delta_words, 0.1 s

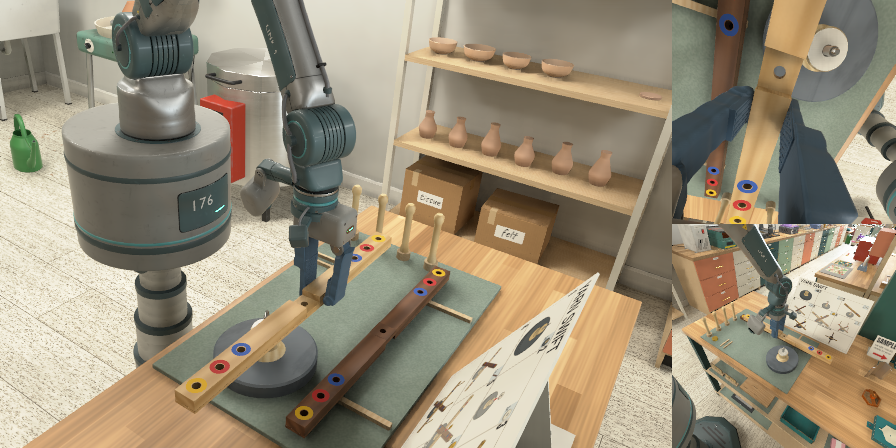R 2 529 750, 1 100 0, -84 1 54, 31. Base. Camera 654, 4 48 87, 100 -8 0

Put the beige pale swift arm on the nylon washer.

R left 44 up 7 near 3 tipleft 1 close 12 B500500500
